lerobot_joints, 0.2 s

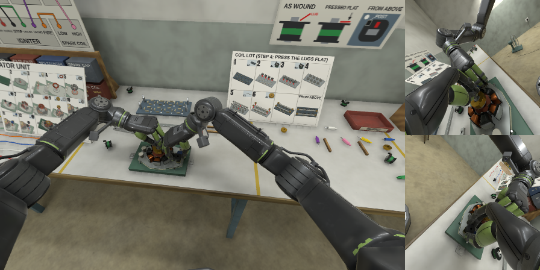R joints 54 11 -51 77 70 -76 -39, 502 43 863, 0 1 -100, 6 100 1, 17, tips 14 28 124, 24 59 125, 5 61 125, -10 43 56, -22 42 51. L joints 66 27 -65 48 128 -83 -92, 541 104 885, -10 -42 -90, 20 88 -43, 0, tips 15 -45 123, 24 -51 126, 6 -50 125, -10 -43 56, -22 -42 51. Torso joints 405. Base. Head -6 46. Camera 103 -7 1375, 69 -7 -72, -10 -100 0
{"right_j1.pos": 54.1, "right_j2.pos": 10.9, "right_j3.pos": -51.1, "right_j4.pos": 76.8, "right_j5.pos": 70.2, "right_j6.pos": -76.5, "right_j7.pos": -38.9, "right_grip.pos": 18, "right_thumb_x.pos": 14.5, "right_thumb_y.pos": 27.9, "right_thumb_z.pos": 124.0, "right_index_x.pos": 24.4, "right_index_y.pos": 59.3, "right_index_z.pos": 125.2, "right_middle_x.pos": 5.1, "right_middle_y.pos": 61.1, "right_middle_z.pos": 124.9, "right_ring_x.pos": -10.1, "right_ring_y.pos": 43.4, "right_ring_z.pos": 55.6, "right_little_x.pos": -21.9, "right_little_y.pos": 42.2, "right_little_z.pos": 51.0, "left_j1.pos": 65.9, "left_j2.pos": 26.6, "left_j3.pos": -65.4, "left_j4.pos": 48.0, "left_j5.pos": 128.1, "left_j6.pos": -83.2, "left_j7.pos": -92.0, "left_grip.pos": 0, "left_thumb_x.pos": 15.4, "left_thumb_y.pos": -45.2, "left_thumb_z.pos": 123.0, "left_index_x.pos": 23.8, "left_index_y.pos": -51.0, "left_index_z.pos": 125.7, "left_middle_x.pos": 5.9, "left_middle_y.pos": -50.0, "left_middle_z.pos": 124.5, "left_ring_x.pos": -10.5, "left_ring_y.pos": -42.6, "left_ring_z.pos": 56.1, "left_little_x.pos": -21.9, "left_little_y.pos": -42.0, "left_little_z.pos": 51.2, "t1.pos": 405.0, "forward.pos": 0.0, "left.pos": 0.0, "turn_left.pos": 0.0, "pan.pos": -5.7, "tilt.pos": 45.8}

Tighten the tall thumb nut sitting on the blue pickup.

{"right_j1.pos": 54.3, "right_j2.pos": 10.8, "right_j3.pos": -51.1, "right_j4.pos": 76.6, "right_j5.pos": 70.3, "right_j6.pos": -76.6, "right_j7.pos": -39.1, "right_grip.pos": 23, "right_thumb_x.pos": 14.5, "right_thumb_y.pos": 24.9, "right_thumb_z.pos": 124.0, "right_index_x.pos": 24.4, "right_index_y.pos": 62.3, "right_index_z.pos": 125.2, "right_middle_x.pos": 5.1, "right_middle_y.pos": 64.1, "right_middle_z.pos": 124.9, "right_ring_x.pos": -10.2, "right_ring_y.pos": 43.7, "right_ring_z.pos": 55.3, "right_little_x.pos": -21.5, "right_little_y.pos": 42.2, "right_little_z.pos": 51.1, "left_j1.pos": 65.8, "left_j2.pos": 26.5, "left_j3.pos": -65.5, "left_j4.pos": 47.7, "left_j5.pos": 127.9, "left_j6.pos": -83.1, "left_j7.pos": -92.0, "left_grip.pos": 0, "left_thumb_x.pos": 16.3, "left_thumb_y.pos": -54.7, "left_thumb_z.pos": 119.3, "left_index_x.pos": 21.7, "left_index_y.pos": -43.5, "left_index_z.pos": 122.7, "left_middle_x.pos": 5.4, "left_middle_y.pos": -44.5, "left_middle_z.pos": 122.0, "left_ring_x.pos": -10.7, "left_ring_y.pos": -42.9, "left_ring_z.pos": 55.8, "left_little_x.pos": -21.1, "left_little_y.pos": -41.1, "left_little_z.pos": 51.8, "t1.pos": 405.0, "forward.pos": 0.0, "left.pos": 0.2, "turn_left.pos": 0.0, "pan.pos": -5.7, "tilt.pos": 45.9}
